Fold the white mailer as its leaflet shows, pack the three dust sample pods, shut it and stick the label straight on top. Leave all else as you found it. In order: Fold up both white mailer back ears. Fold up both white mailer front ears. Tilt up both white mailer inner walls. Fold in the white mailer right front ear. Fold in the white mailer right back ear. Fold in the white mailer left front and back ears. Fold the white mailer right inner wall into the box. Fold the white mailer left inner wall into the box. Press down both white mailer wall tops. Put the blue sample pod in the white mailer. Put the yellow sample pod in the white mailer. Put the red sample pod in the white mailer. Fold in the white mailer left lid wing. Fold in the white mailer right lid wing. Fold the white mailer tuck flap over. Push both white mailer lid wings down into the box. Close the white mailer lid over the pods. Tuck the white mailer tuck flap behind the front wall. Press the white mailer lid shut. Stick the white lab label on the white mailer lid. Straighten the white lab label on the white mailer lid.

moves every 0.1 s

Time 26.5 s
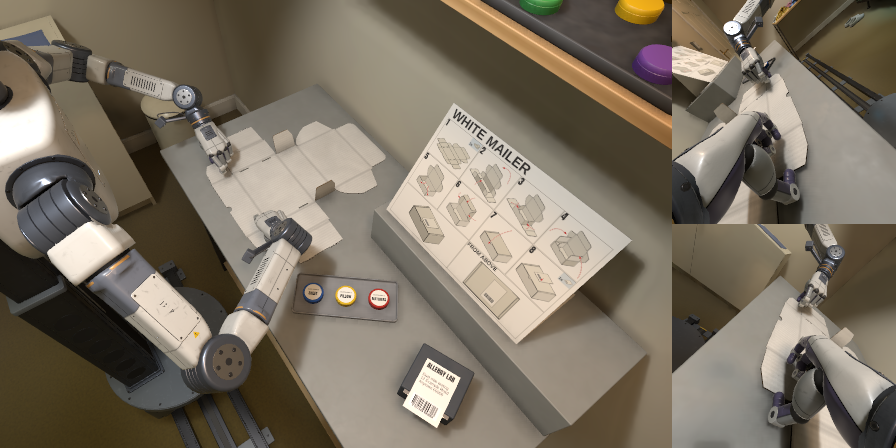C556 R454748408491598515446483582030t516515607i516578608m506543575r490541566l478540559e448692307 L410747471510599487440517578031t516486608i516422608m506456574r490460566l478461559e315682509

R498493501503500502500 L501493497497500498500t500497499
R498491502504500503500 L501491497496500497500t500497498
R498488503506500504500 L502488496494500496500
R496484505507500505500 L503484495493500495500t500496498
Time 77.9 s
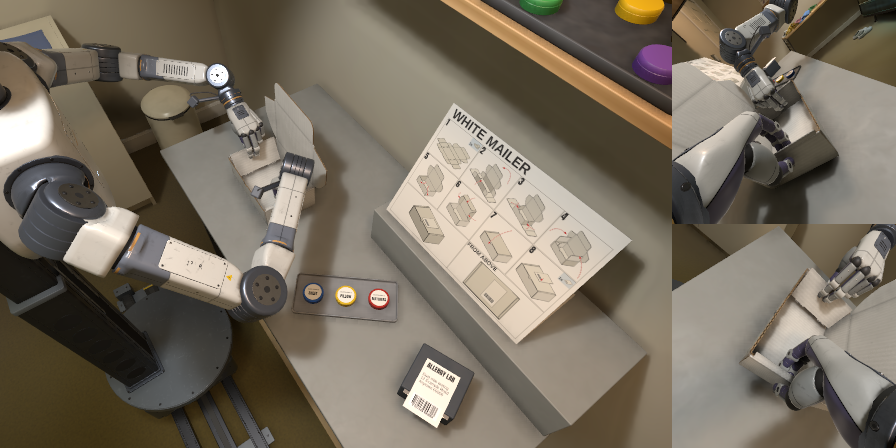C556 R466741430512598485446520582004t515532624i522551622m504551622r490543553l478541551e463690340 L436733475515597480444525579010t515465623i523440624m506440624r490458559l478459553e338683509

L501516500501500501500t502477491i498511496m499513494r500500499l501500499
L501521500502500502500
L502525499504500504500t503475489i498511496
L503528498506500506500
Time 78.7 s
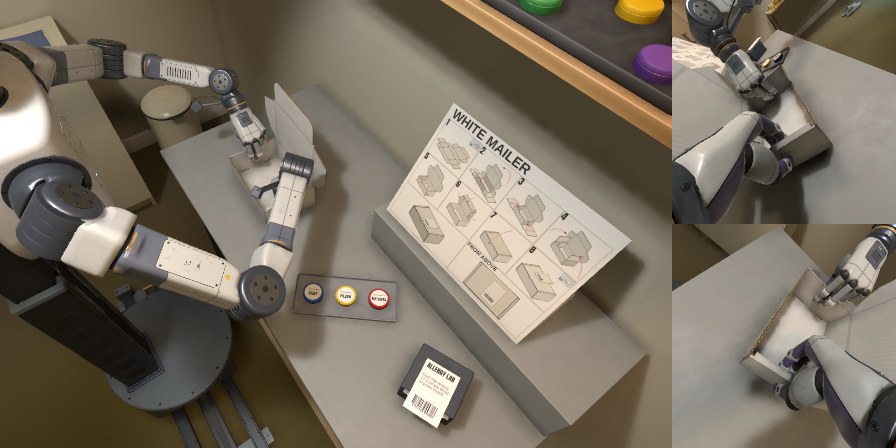C556 R466741430513598485447520582004t515533624i522551623m504551622r490543553l478541551e463690340 L436738476505600497442505581003t515463622i523445623m505444622r490457556l479459552e344679510

L504525494510500510500
hold
L500520498500500504500
L500520498t504468485r499500501
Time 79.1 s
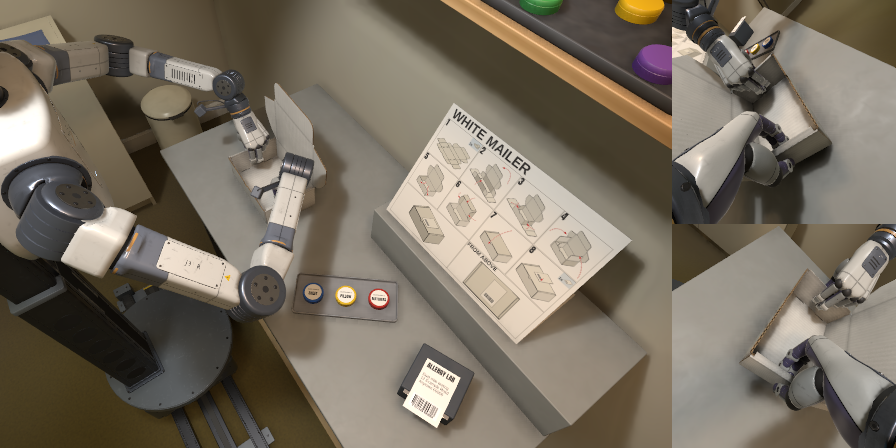C556 R466741430513598485447519582004t515533624i522551623m504551622r490543553l478541551e463690340 L437739475498600507442493581003t515466623i522448621m506448620r490457554l478458551e348678510

hold
L500521498500500503500t504471487i499503498m499505498
L501525497504500506500t503474489i499502499m499503499
L502527496506500507500t503476491i500501500r500500502
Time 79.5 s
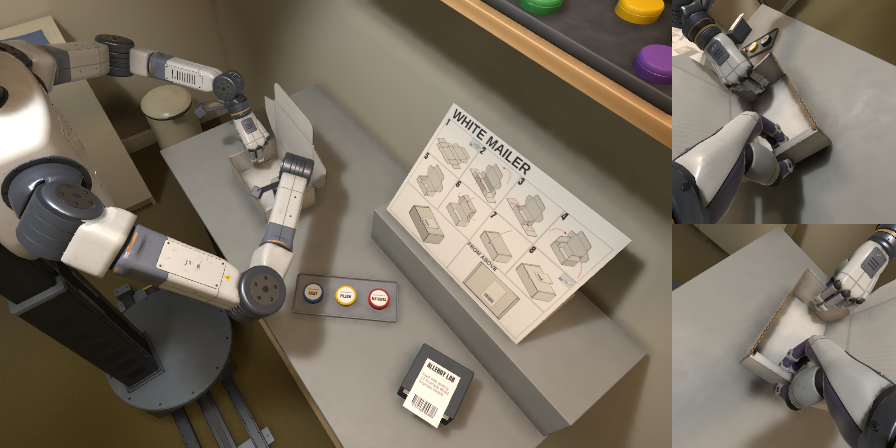C556 R466741430513598485447520582004t515533624i522551623m504552622r490543553l478541551e463690340 L437740475497599510442490581004t515467623i522448621m506448620r490457553l478458551e350677510

Lt503477491i500500501m500502500
Lt503477492i500499501m500501501
L499520498m500500501
L499519498497500503500t502477492i500499500
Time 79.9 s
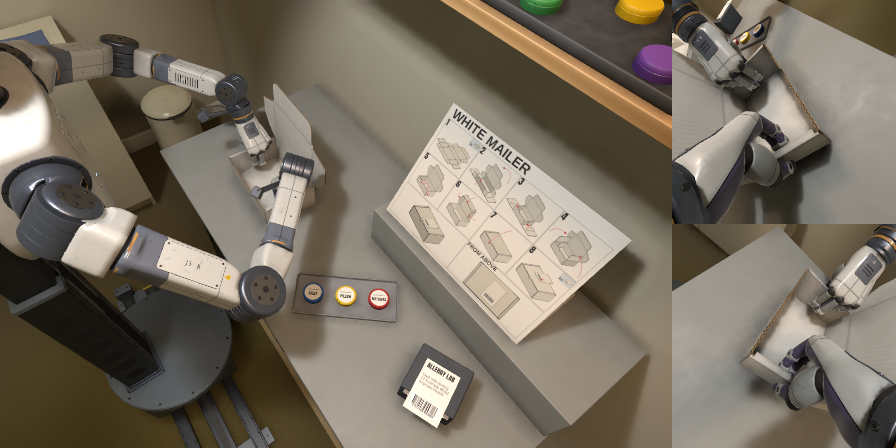C556 R466741430512598485447519582004t515533624i522551623m504551622r490543553l478541551e463690340 L437741475494599516443484580006t515469624i522448622m506449621r490457552l478458551e352677509

hold
hold
R499509500t503523492i499494497m501495497r500500501 L499515499t501486496r500500502
R499508500500501503500t500504499i500499500m500499500 L498512499t500497499r500500501l500500501
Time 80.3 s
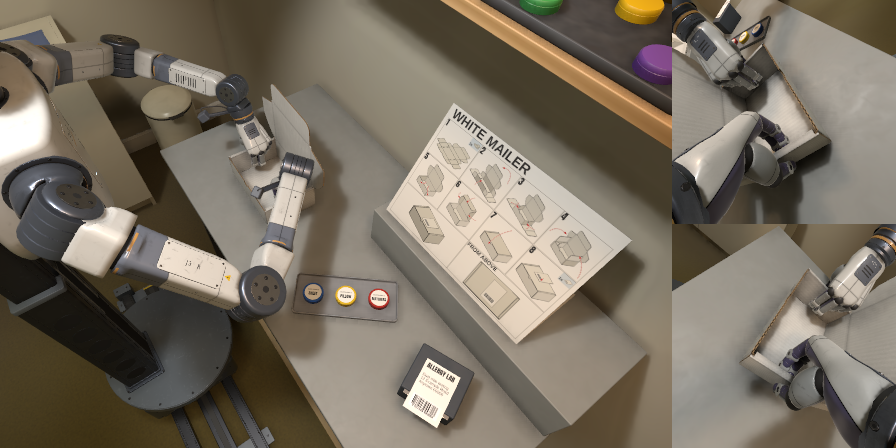C556 R466741430512598485447519582004t515532624i522551623m504551622r490543553l478541551e463690340 L437742475493598516443483580007t515470624i522447622m506449621r490457552l478458551e353677509

R500506500501502503500t500498500i500502500m500502500r500500501 L498508499t500502500i500498500m500498500l500500501
R500504500501502503500t500497500i500504501m499504501r500500501 L498504499t500503500i500496501m500496501r500500501l501500500
R500503499501502502500t500494500i501510501m499510502r500499502l500499501 L498500501t501505500i500491502m500488502r500500503l501501501
R501499498502502502500t501483500i501521502m500521503r500498504l501499504 L498495502t501514500i501481503m500479503r500502507l500500502
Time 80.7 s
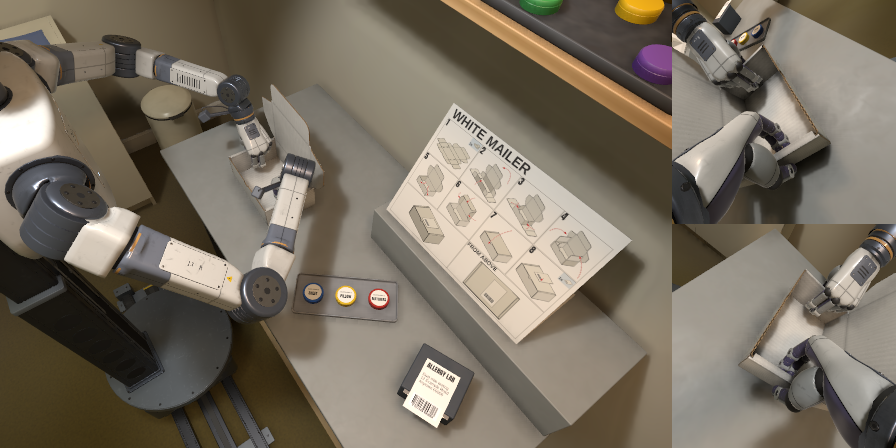C556 R466741431510598486448517583013t514528624i522555623m504556623r490543553l478541551e463690339 L437742474492599514443484581016t514475624i522443623m506444622r490457552l478458552e352677509

R502487497504502503500i501520502m501521503r500497509l500499503 L498483503496499499500i501481502m501480503r500502511l500501504
R503474496505501504500t501491500i501515501m502515501r500498510l501499506 L497472504494499498500t500507500i501486501m501486502r500502511l501503504
R503465495506501505500t500499500m502507500r500499510 L497464505493500496500i501493500m500493501r500501509l501502505
R503463494507500505500i500503500r500500505l501499504 L496463507493500496500r500501504l501501503
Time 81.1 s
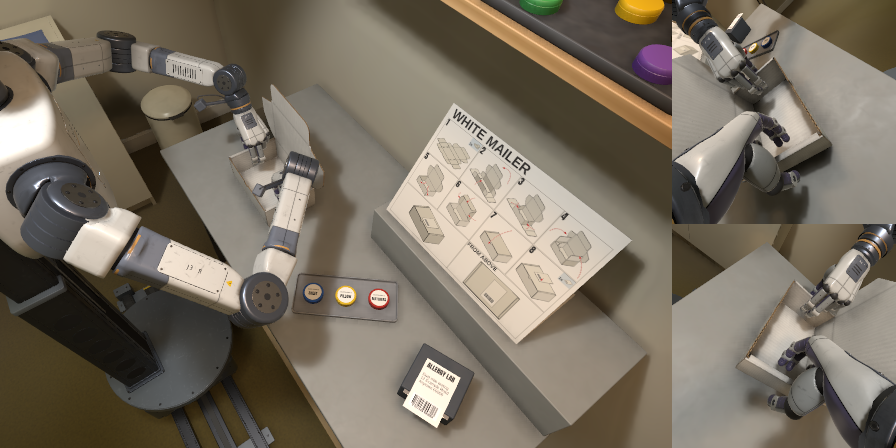C556 R466733430506599492448510585046t515514624i524576625m506576625r490540564l478539557e464688335 L436733475494599508442490581046t515485624i523424625m506424625r490460564l478461557e349675512

R510471486507500505500 L492470516493500495500t500499500m500498500r500500502
R517480479507500504500 L488479524494500496500l501500502
R514491482 L490491520496500497500
Ri500501500 Ll500500501
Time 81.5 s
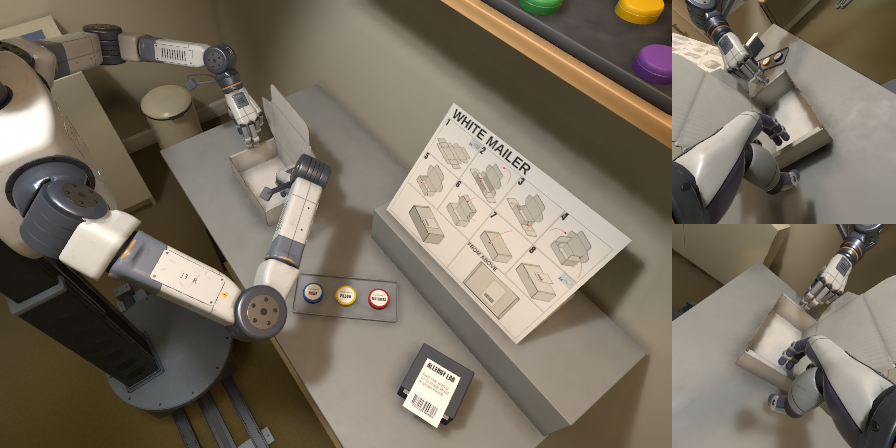C556 R471724424501600500448500586047t515515624i524577625m506577625r490540566l479539559e464685327 L433723482500600501442499582047t515485624i524423625m506422625r490460566l479461559e341672515

R501500499 L499501501
hold
hold
hold
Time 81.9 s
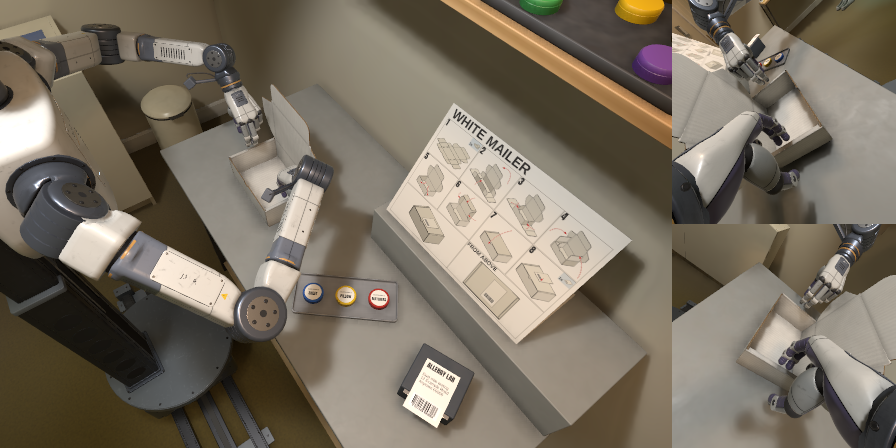C556 R471724424500600500448500586047t515516624i524578625m506577625r490540566l479539559e464685327 L433723482500600500442500582047t515485624i524423625m506422625r490460566l479461559e341672515

hold
R499500500
hold
R499500499
R499500499
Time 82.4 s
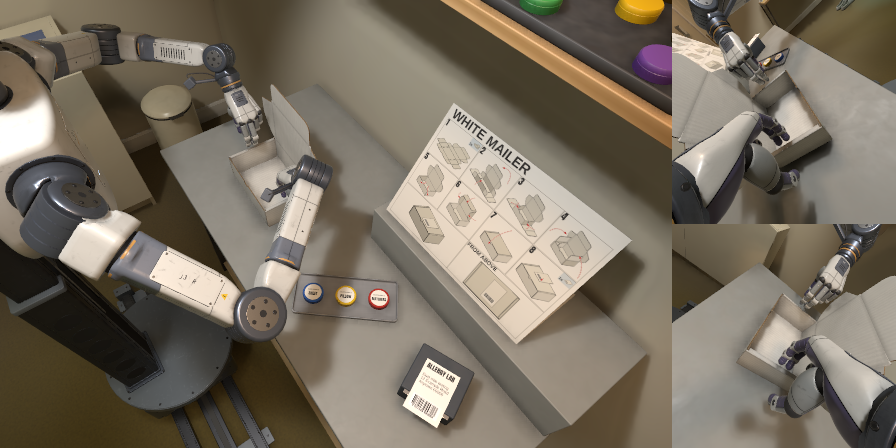C556 R471724423501600500448500586047t515516624i524578625m506577625r490540566l479539559e464685327 L432723482500600500442500582047t515485624i524423625m506422625r490460566l479461559e341672515

hold
hold
R500506500 L499506500e500499501
R500511500 L498511500
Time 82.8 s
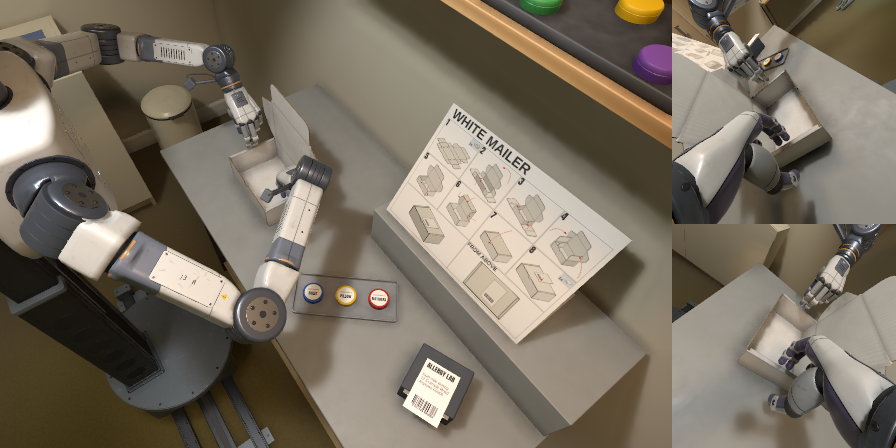C556 R471725423501600500448500586047t515516624i524578625m506577625r490540566l479539559e464685327 L432725482500600500442500582047t515485624i524423625m506422625r490460566l479461559e341672515

R500515500 L498514500
R500514499 L499513500
R500513499 L500509500
R501515497e499501498 L499507501500500501500m500499501
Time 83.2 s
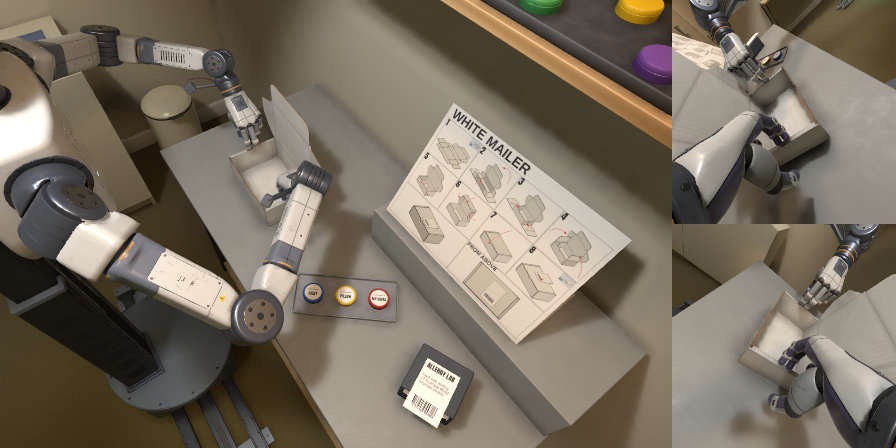C556 R470727424501600502448499586046t515516624i523577625m506576623r490540566l479539559e463686326 L432727482501600500442501581046t515485624i524423625m506423624r490460566l479461559e340673514

R502519497m500502502 Li500499501m500499502
R502521496
R502522496i501501501m500504504
R502521496496500500500 Lm501499502
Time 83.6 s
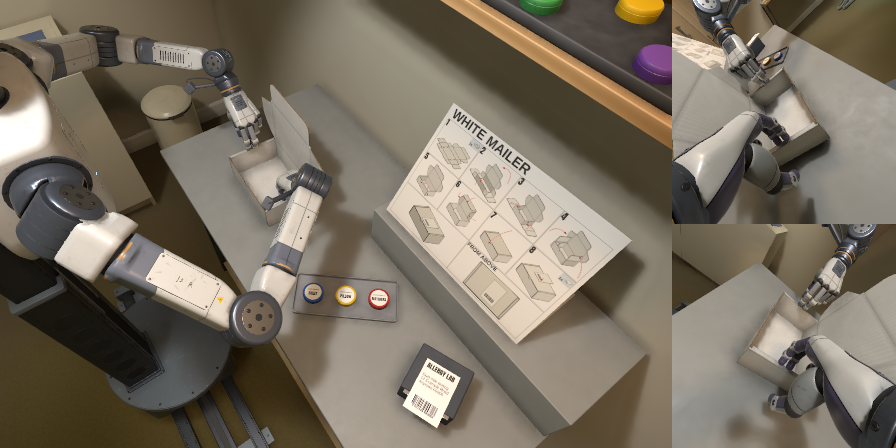C556 R470728424500600504448496585045t515516624i524576624m506575622r490540566l479539559e463686326 L432727482502600500442501581047t515485624i523423625m506423625r490460566l479461559e340673514

Ri501502502m501505505
L501508501
R502517496i500503502m500506506 L500511501m501498502
R501513497m500507505 L500515502
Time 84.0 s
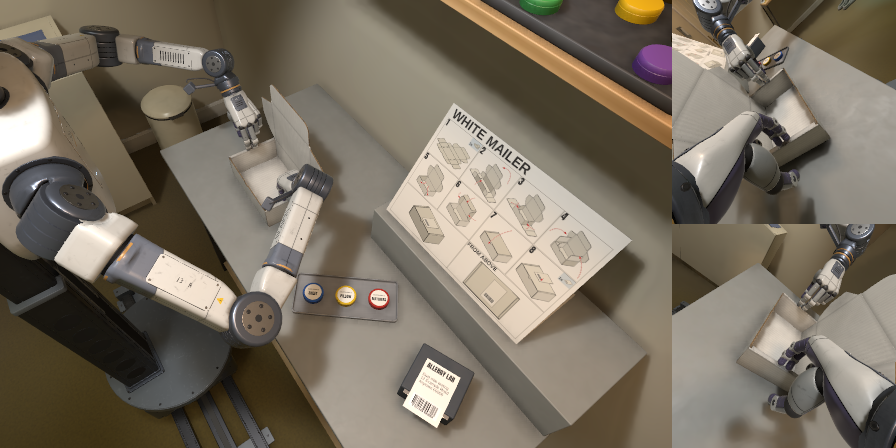C556 R470727424500600505448496586046t515516624i524577626m506576624r490540566l479539559e463686326 L432727481502600500442502581046t515485624i523423625m506424625r490460566l479461559e340673514

R501510498i500503501m500507505 L499519503i501498500
R501507499m500507505 L498522503
Rm501507504 L498522504m501496503
R500508500i500500499 Li500497501
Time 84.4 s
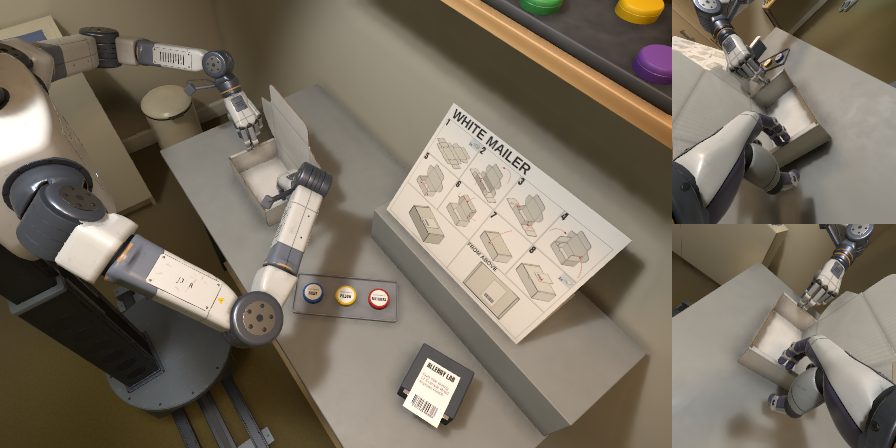C556 R471727423501600503449498586048t515516624i524579627m506577626r490540566l479539559e463686326 L432728481504600498442504582046t515485624i524424625m507424624r490460566l479461559e340674514

Ri500499499 L497521504i500496501m500495504
Rm501507502 L497519504
L498513503m500495504
R501508500 L499505502i500496501
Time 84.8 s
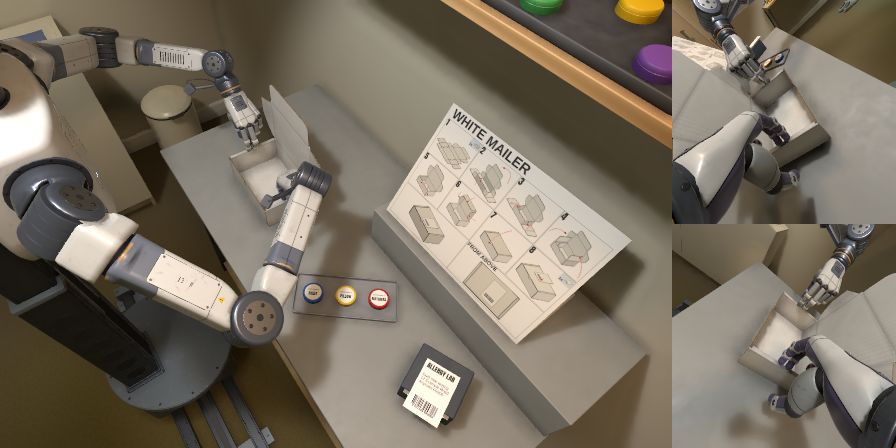C556 R471727423501600503449498586047t515516624i524578626m506577626r490540566l479539559e463686326 L432727482503600499442503582047t515485624i524422626m507423624r490460566l479461559e340674514

R500500500m502507502 L500496501m500495505
R500492500 L500489500i500499500m500495504
R499491501 L500489499i500502499
R500493500m499499499 Lm500501498
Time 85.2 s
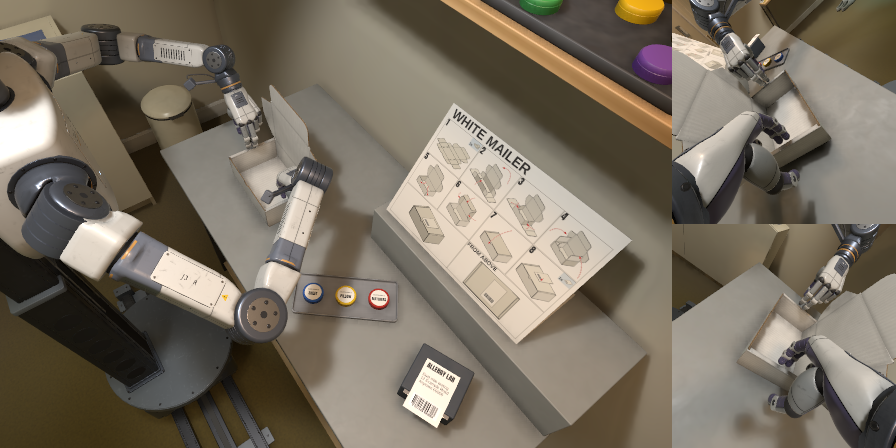C556 R471724423500600500448500586050t515516624i524578626m508584628r490540566l479539559e464685326 L432724482500600500442500582050t515485624i524421626m507418629r490460566l479461559e340672515

Rm499495498 Lm500504497
Rm499495497 Li500501500
Rm500496498
hold
